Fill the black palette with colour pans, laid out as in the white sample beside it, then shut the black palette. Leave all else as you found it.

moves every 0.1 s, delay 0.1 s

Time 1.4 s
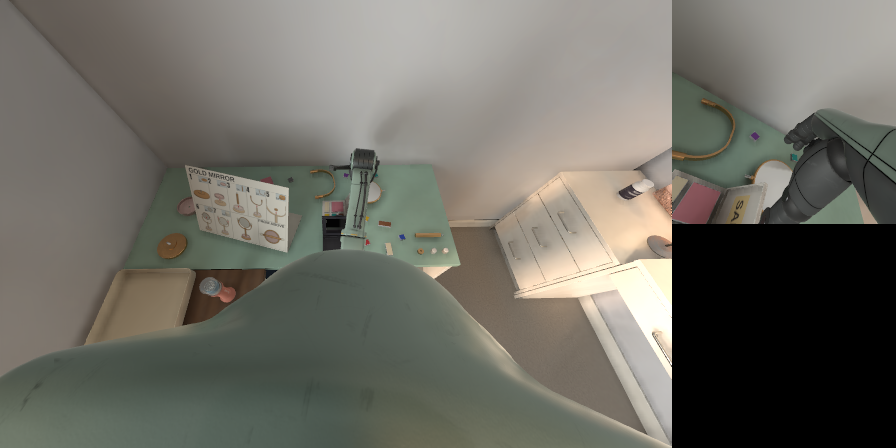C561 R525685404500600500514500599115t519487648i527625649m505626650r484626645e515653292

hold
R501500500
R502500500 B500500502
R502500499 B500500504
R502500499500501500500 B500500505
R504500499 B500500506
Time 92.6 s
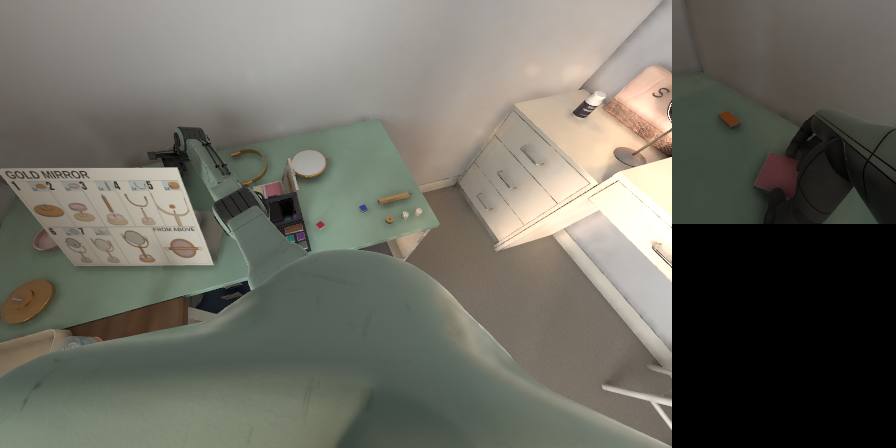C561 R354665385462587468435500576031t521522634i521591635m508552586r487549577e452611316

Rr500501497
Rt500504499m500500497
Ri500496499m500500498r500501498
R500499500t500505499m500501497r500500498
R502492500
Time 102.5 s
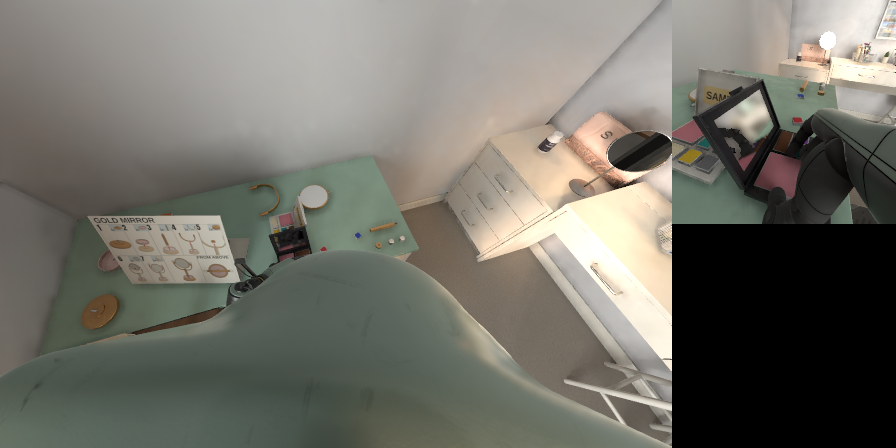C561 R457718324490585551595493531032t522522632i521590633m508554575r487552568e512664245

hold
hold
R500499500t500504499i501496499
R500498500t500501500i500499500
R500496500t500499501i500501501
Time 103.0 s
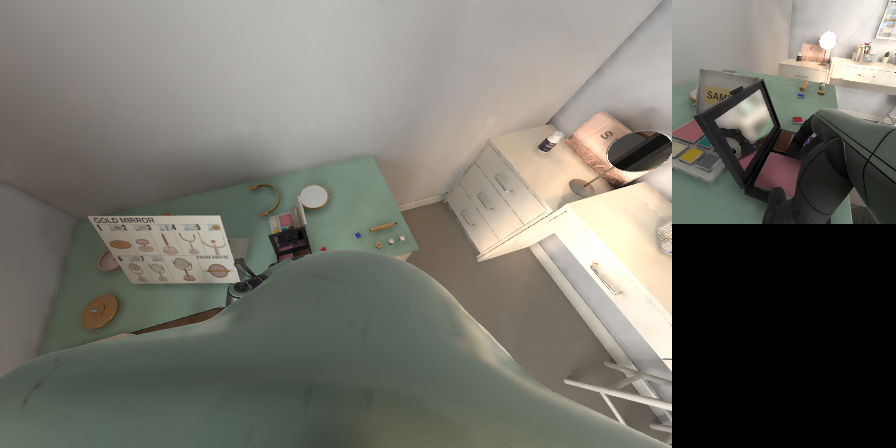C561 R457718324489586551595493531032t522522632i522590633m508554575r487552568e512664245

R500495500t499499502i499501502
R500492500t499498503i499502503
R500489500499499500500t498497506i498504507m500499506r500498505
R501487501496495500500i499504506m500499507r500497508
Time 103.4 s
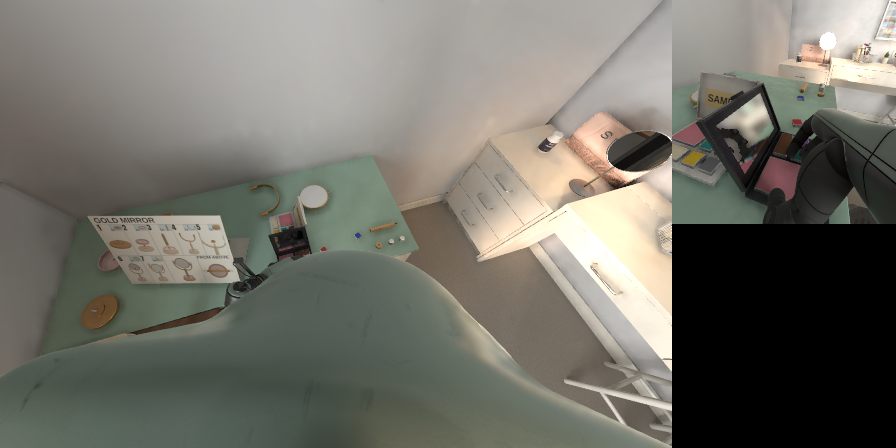C561 R457716324489586551595493531034t521521634i521592635m508554575r487552568e512664245

R502486503493491499500t498498503m500500507r500497508
R503485504490489499500m500500507r500499506
R504484505489488499500t500498501m500500506r500500504
R503484505490487498500m500499505r500500503
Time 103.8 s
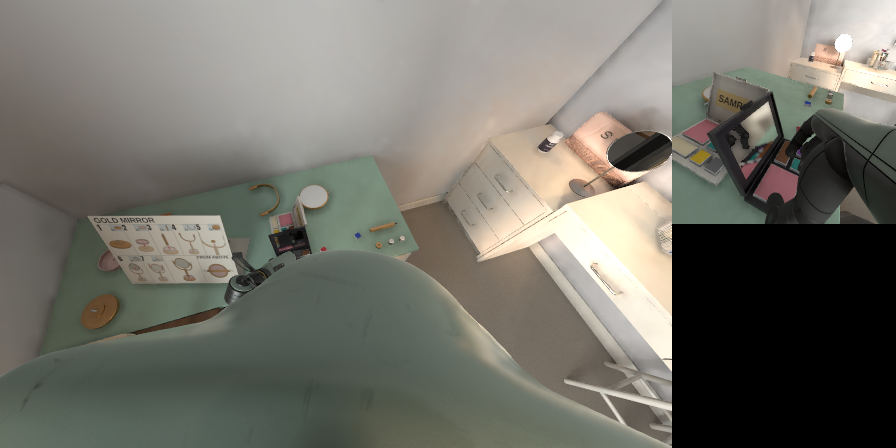C561 R457709325484591537590497545038t519518639i520596641m508553585r487549577e515664243

R503484506490487497500m500499503
R503485506490487497500
R503485507490487496500
R503485507490487495500
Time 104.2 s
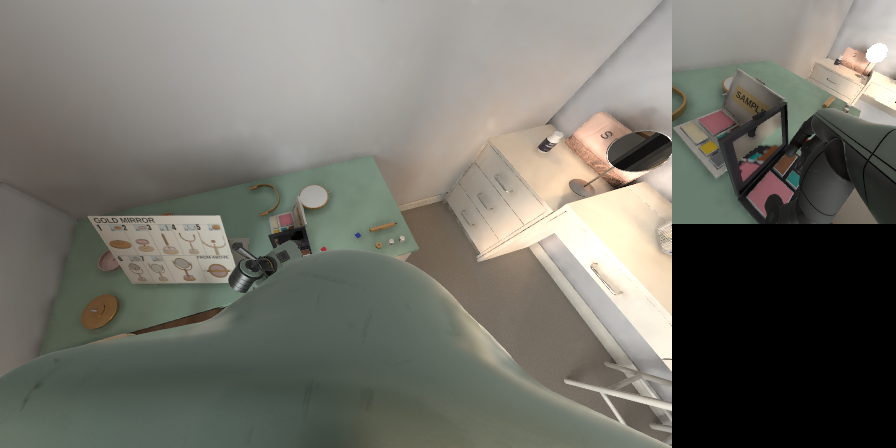C561 R458703326482596521580502560039t520516640i520596641m508552589r487549579e515664242

R504486507490487495500
R504486506491487495500
R503486506491487495500
R503486507491487494500
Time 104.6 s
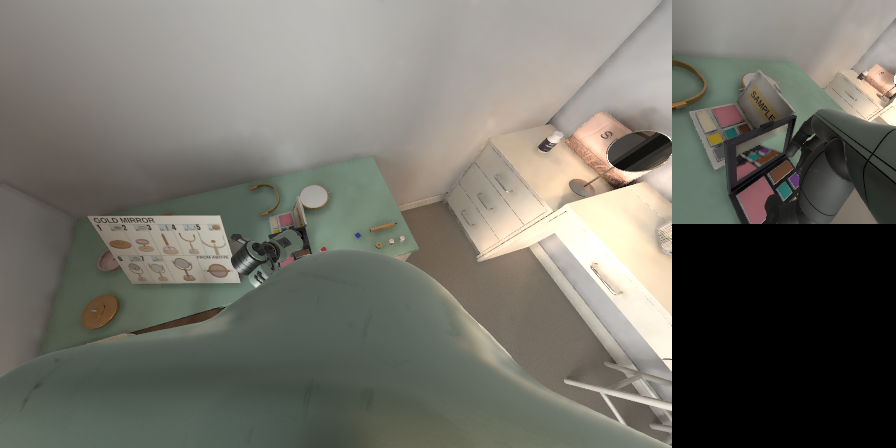C561 R460696328487599503567507574039t520516640i520596641m508552589r487549579e510664245

R504487508492486493500
R504489508492487493500
R504490508493488494500
R504494507495490495500
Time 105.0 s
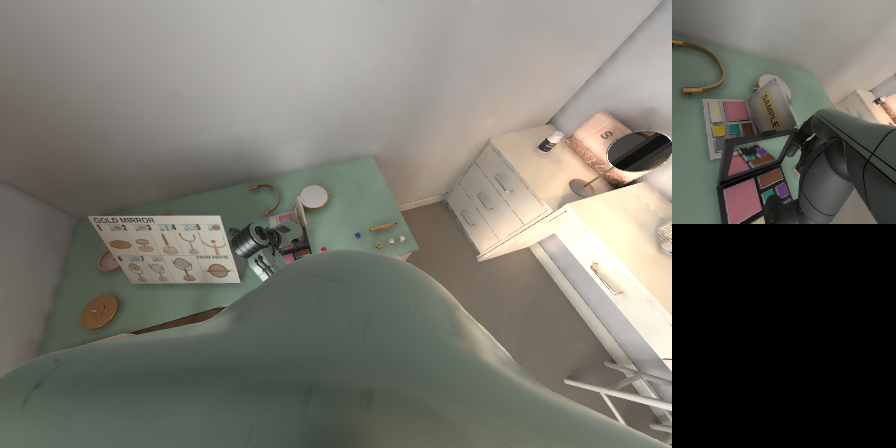C561 R462691331498599488551512585039t520516640i520596641m508552589r487549579e505664251

R503499505496493496500
R501500503
hold
hold
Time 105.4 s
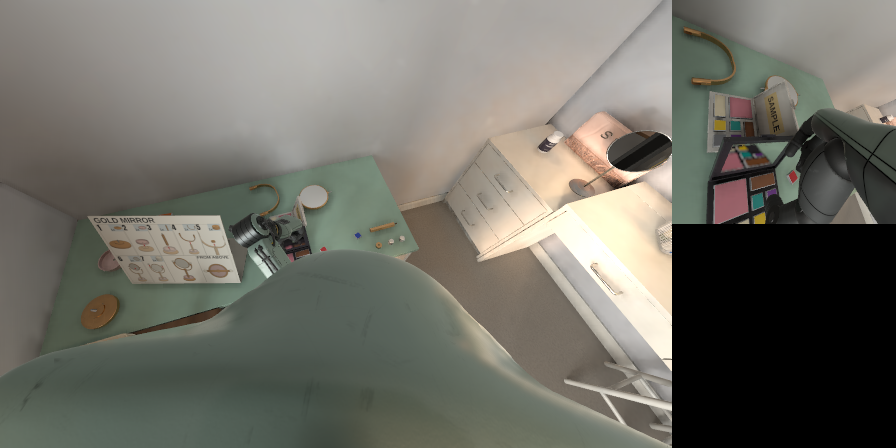C561 R464689333505598482542514590039t520516640i520596641m508552589r487549579e502664254

R498501508t500502497i500499497
R495503518t502505491i502496492
R493504525i502496492
R493506526t502504492i502496493
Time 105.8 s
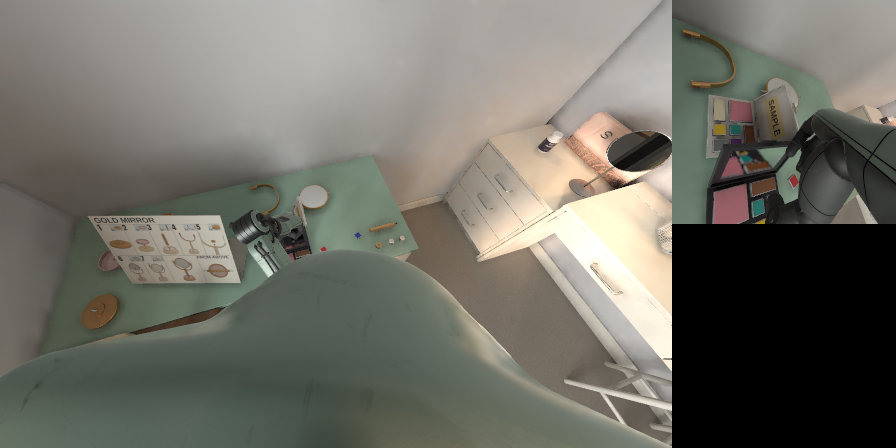C561 R463690337505598482542514590035t520519637i520594637m508552589r487549579e500663257

R495510520t500501501i500499500
R497514511t500503500i500496499m500500498r500500499
R500515502t500501499i500499499m500500501r500500501
R501513497t500501500i500498499m499500500r500499500
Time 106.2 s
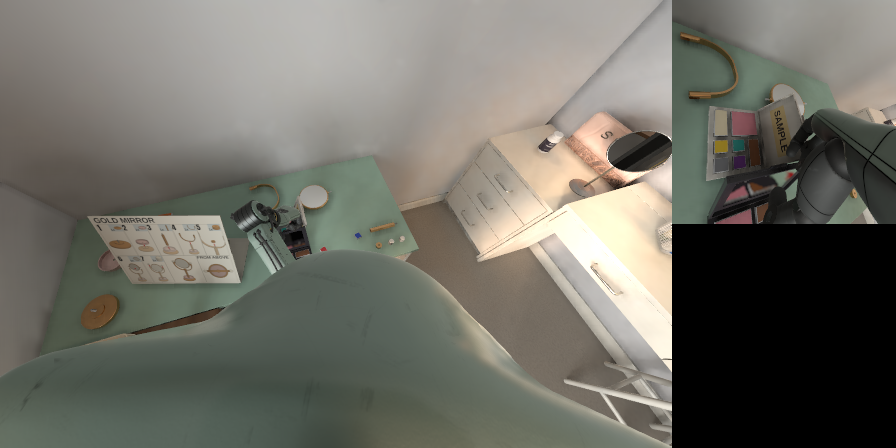C561 R460694345505598482542515590030t521522632i522590633m508552589r487549579e497662262

R502508493t500503499i500497498m500500498r500500497
R503501490t500500498i500500499m500500501r500500501
R503496489i500501499m500500501r500500501
R504495488r500500502
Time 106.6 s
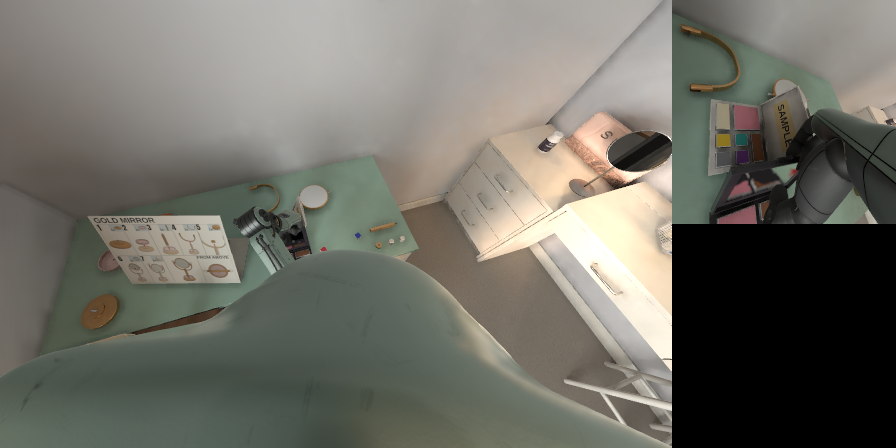C561 R461698343505598482542514590025t521525630i522587630m508552588r487548578e499663259

R504495487i500501500
R504495488i500501500
R502497492
hold
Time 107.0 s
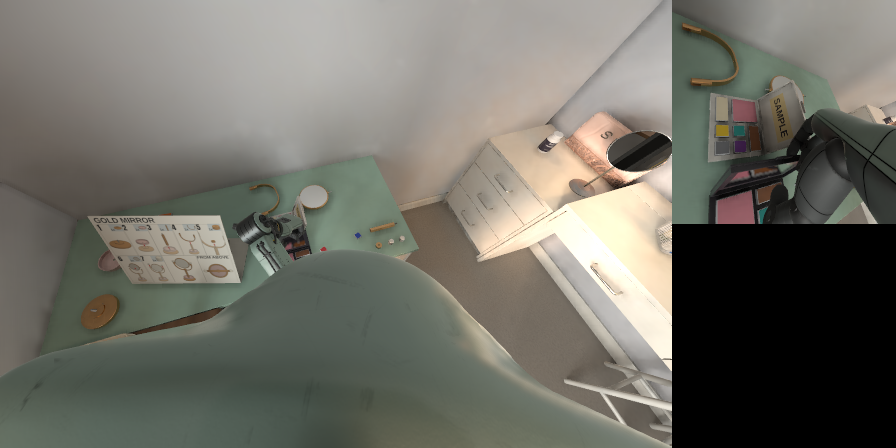C561 R463696338505598482542514590028t521524628i522589630m508552590r487548580e502664255

R500500500
hold
R501500499i500499500
R503498491
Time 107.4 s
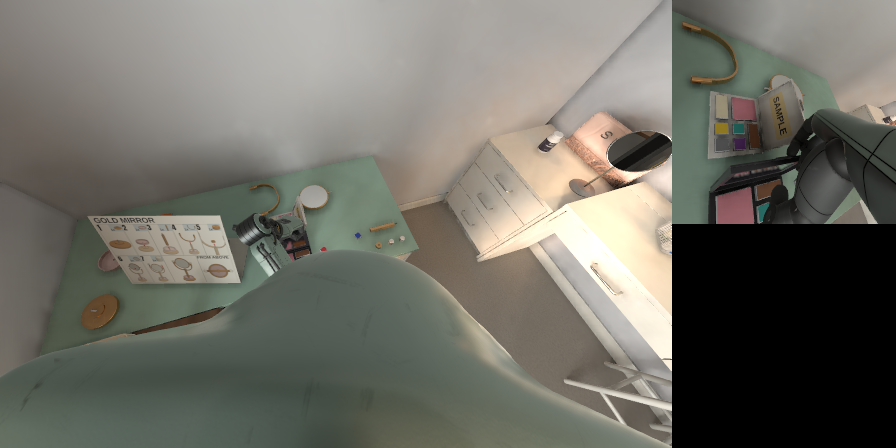C561 R463695337505598482542514590028t522524628i522590630m508552590r487548580e502664255

R505497481
R507499475
R508501472
R508506472
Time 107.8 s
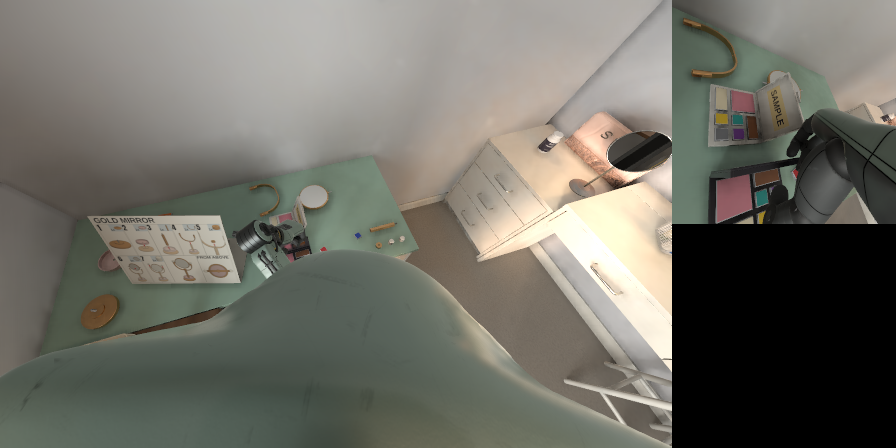C561 R465695330505598483542514590028t522524628i522589630m508552590r487548580e506664250

R508510474
R507514475
R507517477
R506520479
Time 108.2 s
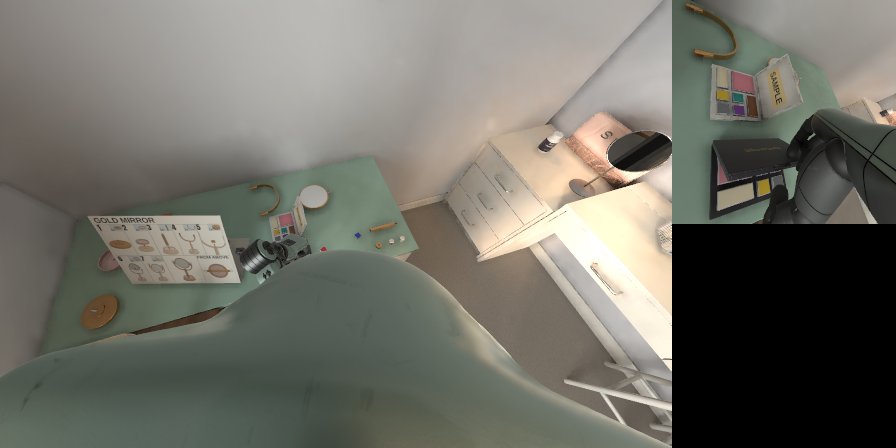C561 R469699318505598483542514590028t522524628i522589630m508552590r487548580e514664241

R506522481
R505521486
R503519489
R501516493
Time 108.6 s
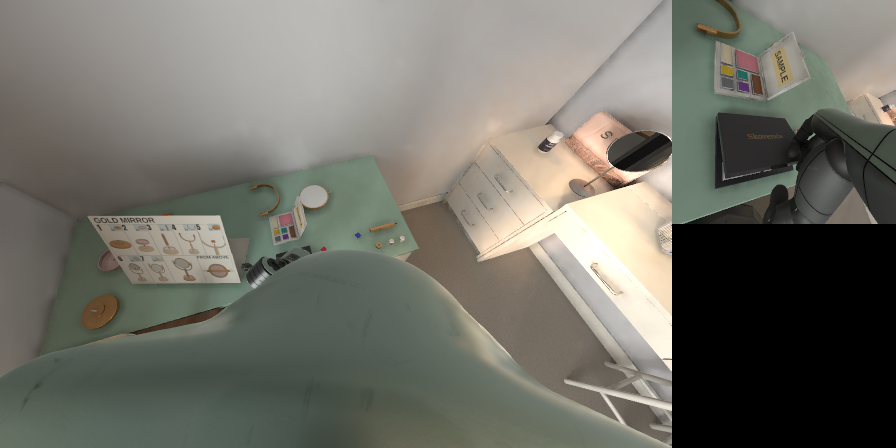C561 R471708310505598482542514590028t522524628i522589630m508552590r487548580e522663234

R502513495
R502510496
R501508498
R500508499
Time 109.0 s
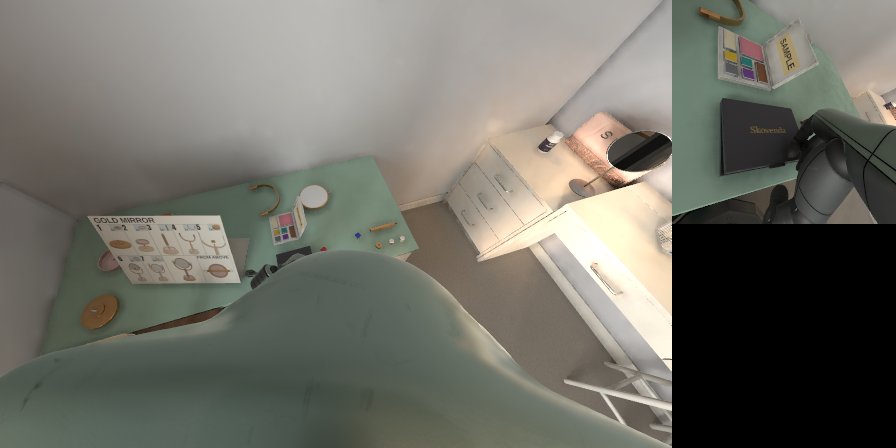C561 R472714307505598482542514590028t522524628i522589630m508552590r487548580e525662233

R500507498
R500504499
hold
hold
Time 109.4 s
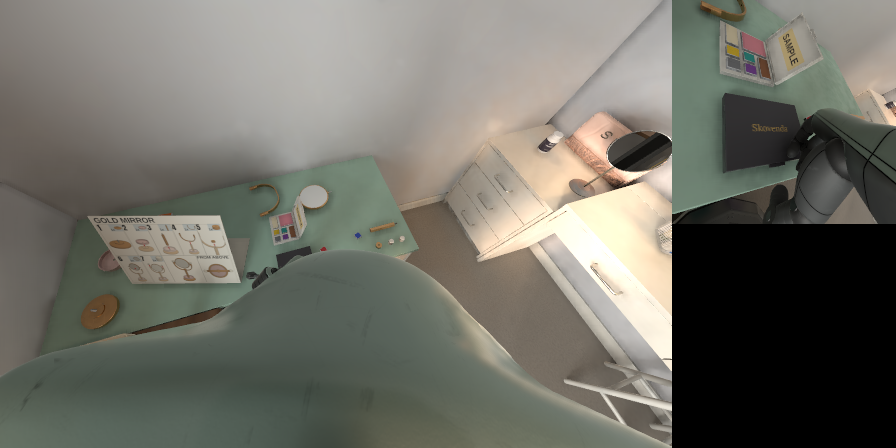C561 R472717307505598482542514590028t522524628i522588630m508552590r487548580e525662232

R500492500t499496505i498505505
R501482499501500500500t496493511i498506510
R503474495504500502500t497491515i498510515
R505470491508501503500t499491514i499507514
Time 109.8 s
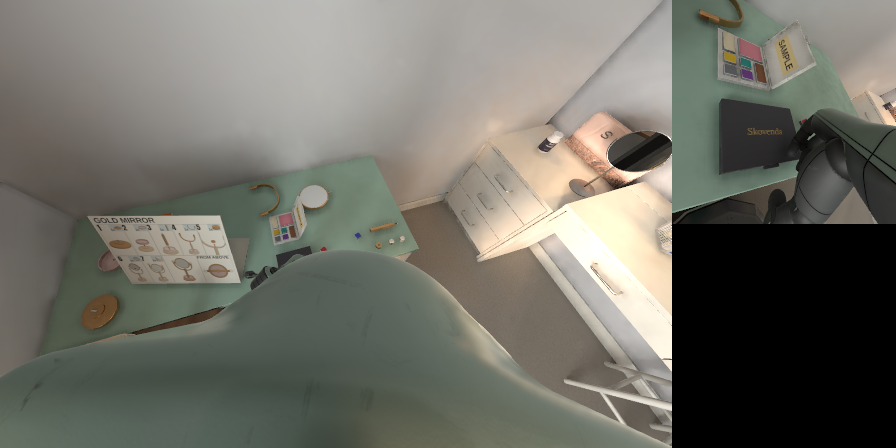C561 R472711306504599484542513590036t519519636i520594638m508552590r487548580e526662232

R507472488511501505500t502491509i500510509
R508477486513501506500t503494505i500506504
R508480485514501506500
R508480485514501507500t501498501
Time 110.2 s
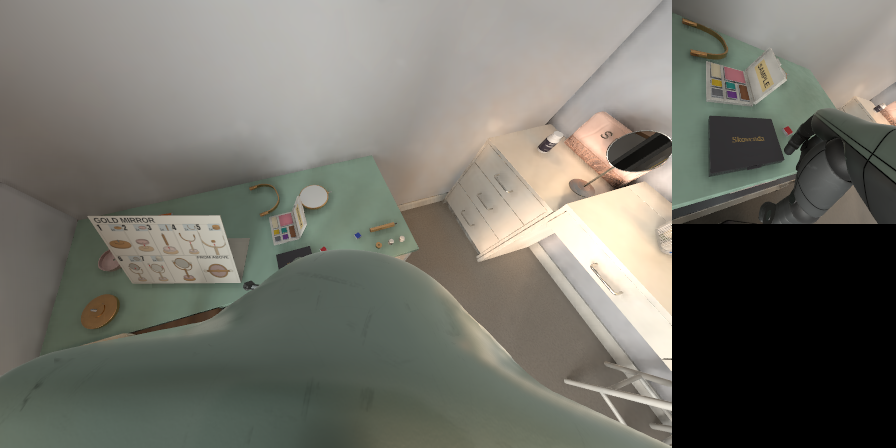C561 R475700302497600502543500590052t521508648i520606650m508552590r487548580e538658228

R508481487513500507500t500498500
R507483488512500506500t498499500
R505487490509500504500t498499500
R504491493506499503500
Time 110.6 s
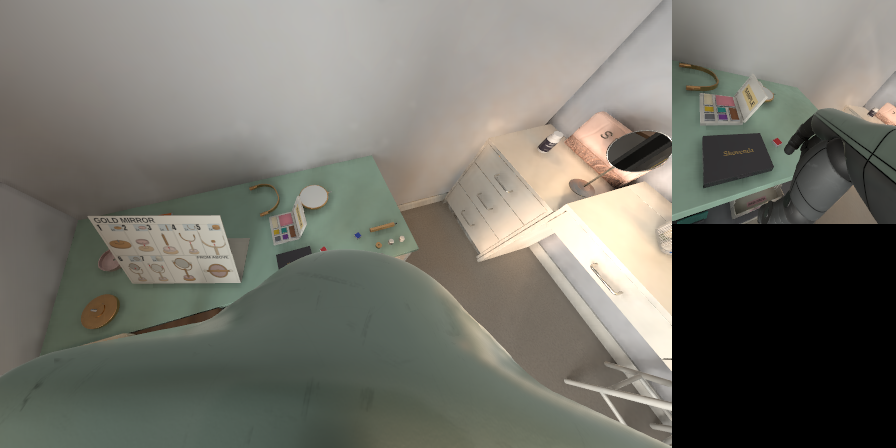C561 R478691297487597521544487589053t520507649i519606650m508552590r487548580e556651232

R502495496504499502500
hold
R500500500
hold
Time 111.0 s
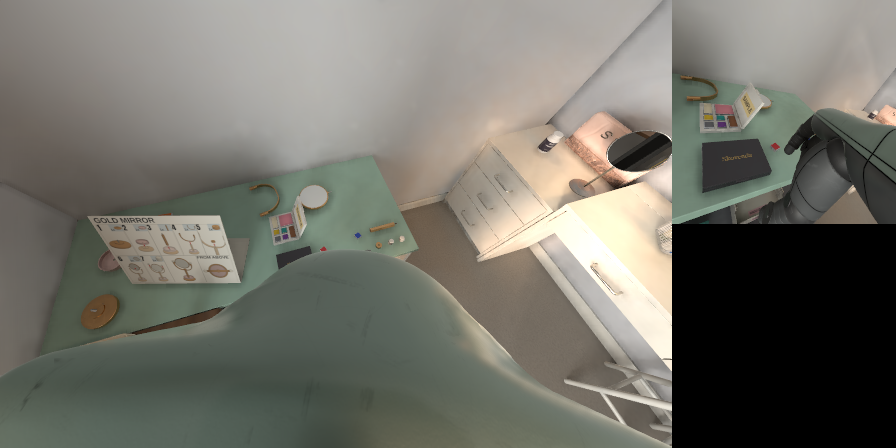C561 R479690296485595526543483589054t519506649i520606650m508552590r487548580e562648237

hold
hold
hold
hold
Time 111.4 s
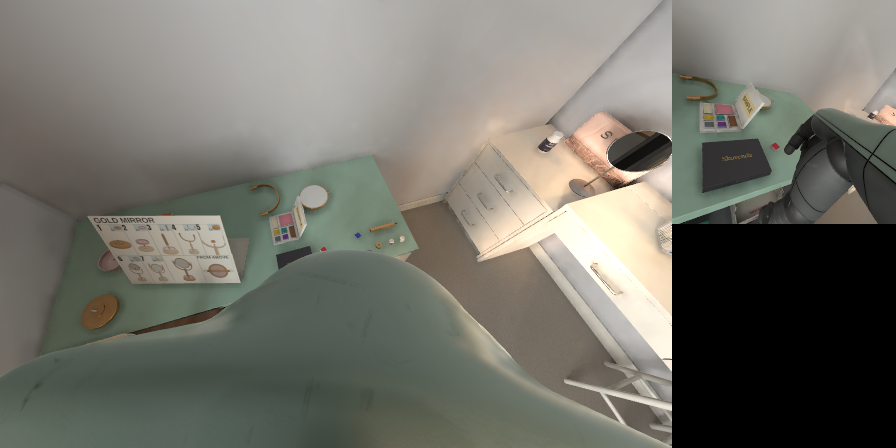C561 R479689296485596525543483589054t519506649i520606650m508552590r487548580e562649237

hold
hold
hold
hold
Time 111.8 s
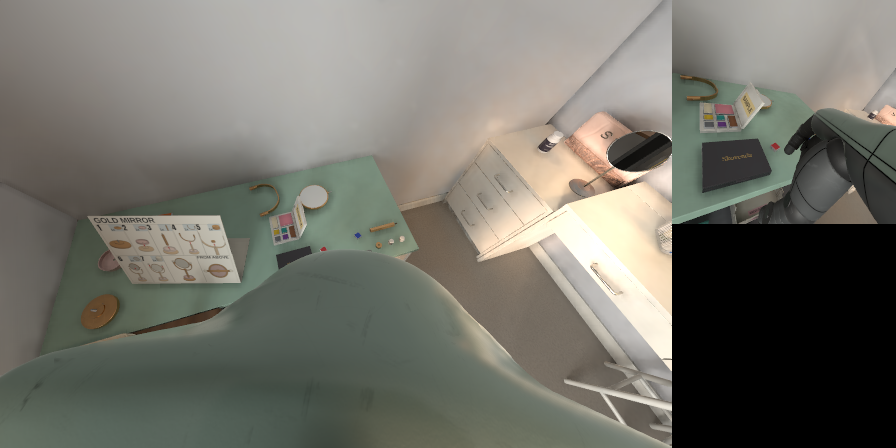C561 R479690296485596525543483589054t519506649i520606650m508552590r487548580e562649237

done
